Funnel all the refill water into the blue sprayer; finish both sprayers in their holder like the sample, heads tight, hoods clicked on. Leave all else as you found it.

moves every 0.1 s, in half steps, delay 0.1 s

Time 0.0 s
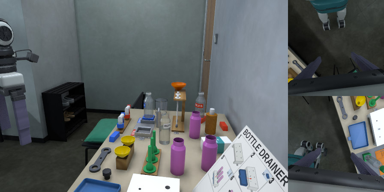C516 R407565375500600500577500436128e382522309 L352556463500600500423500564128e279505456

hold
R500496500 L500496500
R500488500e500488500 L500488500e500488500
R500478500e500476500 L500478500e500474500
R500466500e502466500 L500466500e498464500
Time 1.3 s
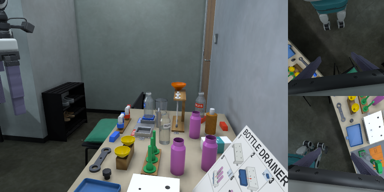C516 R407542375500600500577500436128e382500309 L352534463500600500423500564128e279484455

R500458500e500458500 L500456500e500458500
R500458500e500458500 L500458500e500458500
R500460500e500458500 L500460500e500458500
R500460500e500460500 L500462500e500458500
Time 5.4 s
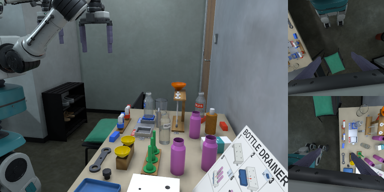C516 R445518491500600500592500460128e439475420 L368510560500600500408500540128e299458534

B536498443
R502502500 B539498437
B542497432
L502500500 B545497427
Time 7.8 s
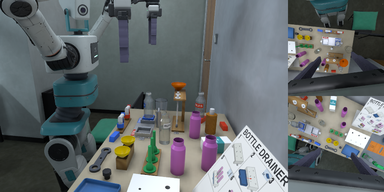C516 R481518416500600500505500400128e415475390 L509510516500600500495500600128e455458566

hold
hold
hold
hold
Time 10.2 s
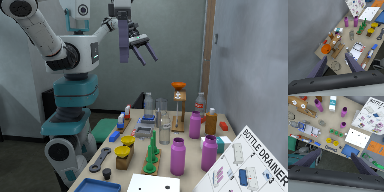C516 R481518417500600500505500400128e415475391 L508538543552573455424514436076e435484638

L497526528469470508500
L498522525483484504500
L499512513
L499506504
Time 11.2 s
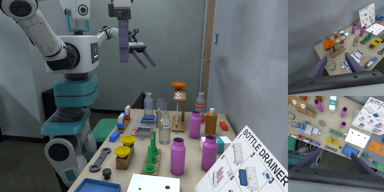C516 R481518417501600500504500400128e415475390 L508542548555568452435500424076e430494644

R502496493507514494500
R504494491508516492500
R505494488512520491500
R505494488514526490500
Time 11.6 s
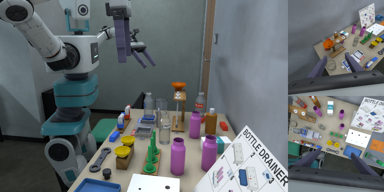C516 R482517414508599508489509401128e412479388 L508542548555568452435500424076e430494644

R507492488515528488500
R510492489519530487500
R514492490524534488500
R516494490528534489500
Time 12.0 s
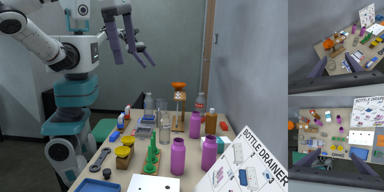C516 R484515412519596519470524408128e408488383 L508542548555568452435500424076e430494644

R519496493531534490500
R527498499535534493500
R534502506540532496500
R541508516546528501500e530578480
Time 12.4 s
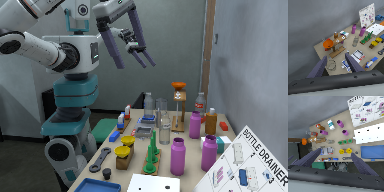C516 R490515412532587537451549428128e409501379 L507542548555568452435500424076e430494644

R551514530549524506500e549582483
R562522548550518512500e565574490
R569524569550510518500e581572500
R572522589547504523500e596562511 Le500498500
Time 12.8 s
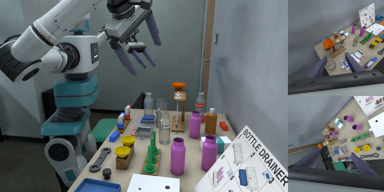C516 R503519422532571563437566458128e423518377 L507542548555568452435500424076e430494644

R572516605542500528500e602546521
R568510621535496530500e607526531
R565508634527496532500e607514541
R561506641519498534500e605502550
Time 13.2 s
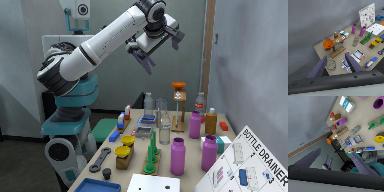C516 R518522448515557581423558474128e447526383 L508543548555568452435500424076e430494644

R557508644514500538500e602492559
R552512646508502539500e595478565
R547516645500506539500e586472571
R542520640493512537500e576466573 Le500500500
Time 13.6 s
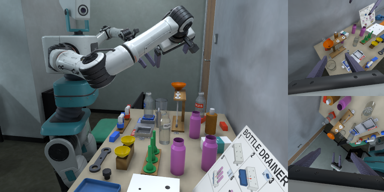C516 R530524480499555584409533477128e468521398 L508542548555568452435500424076e430494644

R537526631490514534500e562462573
R535532621487518530500e554460575
R533534611484520525500e546458577
R528534600481520521500e536456576
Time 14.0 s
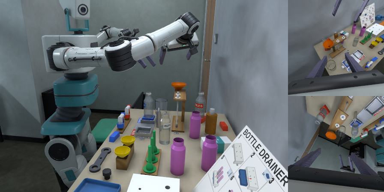C516 R537530507494562578401509486128e481512416 L508543548555568452435500424076e430494644

R524530587479522516500e526454570
R525528574480522511500e519458567
R524526562481522507500e514462563
R524522552482520503500e508466556
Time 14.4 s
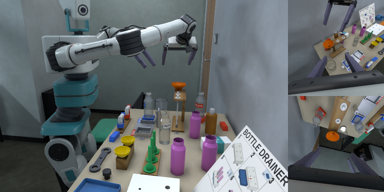C516 R542536524499573568400497501128e486503432 L508542548555568452435500424076e430494644

R523518542485518500500e505466550
R521514532487516499500e501470543
R517510525489514499500e499476535
R514506521491512498500e497480530
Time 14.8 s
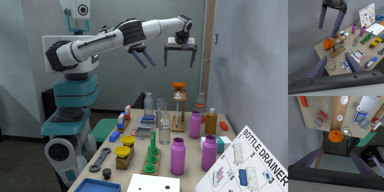C516 R546540532506580560401498513128e487496442 L508542548555568452435500424076e430494644

R512504514493510498500
R508502508495506497500
R505500505
hold
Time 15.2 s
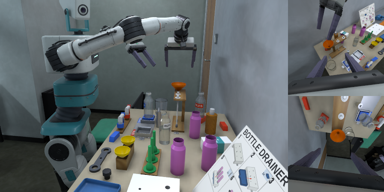C516 R548540534511582556402500518128e487494446 L508542548555568452435500424076e430494644

R500500500
hold
hold
R500516500
R500534500
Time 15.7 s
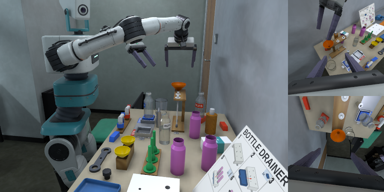C516 R548540534511582556402500518128e487495445 L508542548555568452435500424076e430494644

R500560500
R500574500
R500566500
R500542500
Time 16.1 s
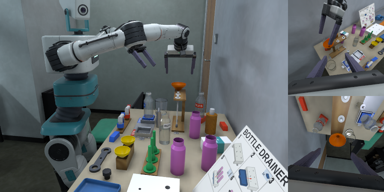C516 R548554534510582556402500518128e488501443 L508542548555568452435500424076e430494644

R500520500
hold
hold
hold
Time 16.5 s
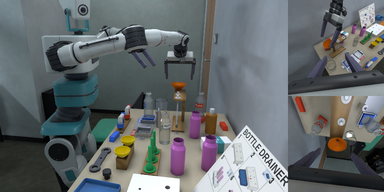C516 R548558534510582556402500518128e489502443 L508542548555568452435500424076e430494644

R498500500
hold
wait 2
R500514498500500500481
R500530498
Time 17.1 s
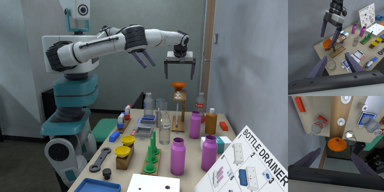C516 R548558534511582556402500518128e489502442 L508542548555568452435500424076e430494644

R500544498
R500550500e501516496
R500542500
R500526500
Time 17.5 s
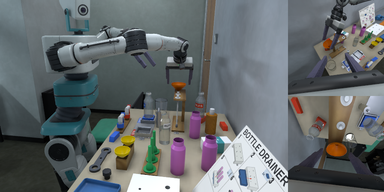C516 R548568534510582556402500518109e489506442 L508543548555568452435500424076e430494644

hold
hold
R500500500
hold
hold
R500500500500500500471
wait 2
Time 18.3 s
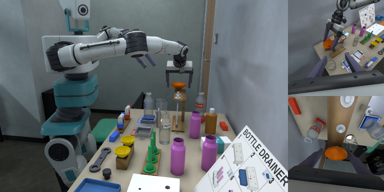C516 R548570534511582556402500518109e490507442 L508542548555568452435500424076e430494644

hold
hold
hold
R500492500
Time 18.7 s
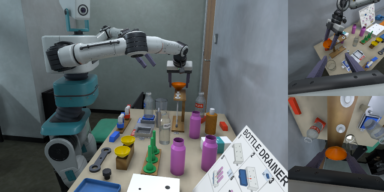C516 R548570534511582556402500518082e490507442 L508542548555568452435500424076e430494644

R500478500500500500497
R500454500
R498430500
R483426496
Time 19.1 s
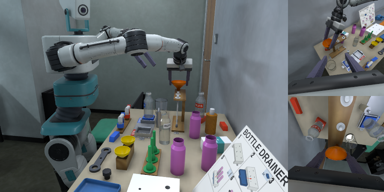C516 R548563534511582556402500518082e489503442 L508542548555568452435500424076e430494644

R454444491
R428468483
R412490479
R404504479e468468438
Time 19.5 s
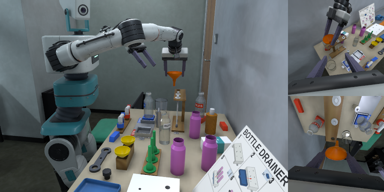C516 R537552532511582556402501519082e484495431 L508542548555568452435500424076e430494644

R400510480e465466445
R402512480
R404512479
R419510483
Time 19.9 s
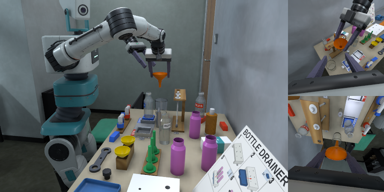C516 R515554527511582556402501519082e476488420 L508542548555568452435500424076e430494644

R443508488
R467504494 L500500500
hold
hold
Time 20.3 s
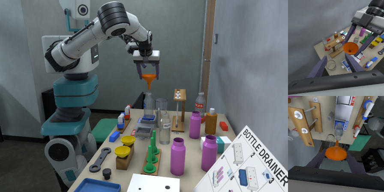C516 R505556525511582556402500519082e474487417 L507542548555568452435500424076e430494644

hold
hold
hold
R498512500
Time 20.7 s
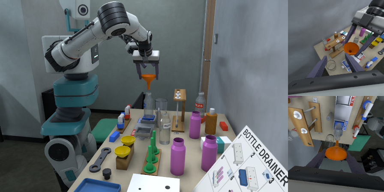C516 R505556525511582556402500518082e474487417 L507542548555568452435500424076e430494644

R498524500
R500542500
R500554500
R500550500
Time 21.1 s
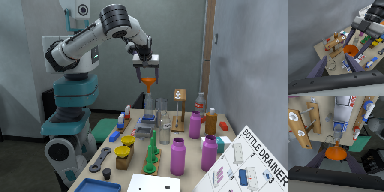C516 R504564525510582556402500518082e476490418 L508542548555568452435500424076e430494644

R500538500
R500524500e503500505
R500516500
R500508500
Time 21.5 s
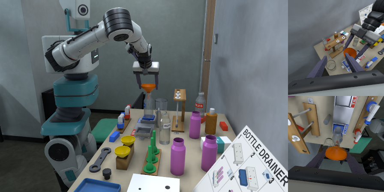C516 R505570525511582556402500518082e477491419 L508542548555568452435500424076e430494644

hold
hold
R500502500500500500521
hold
hold
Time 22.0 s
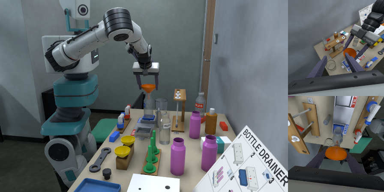C516 R505570525511582556402500518084e477491419 L507542548555568452435500424076e430494644

hold
hold
hold
R500490500
R500474500
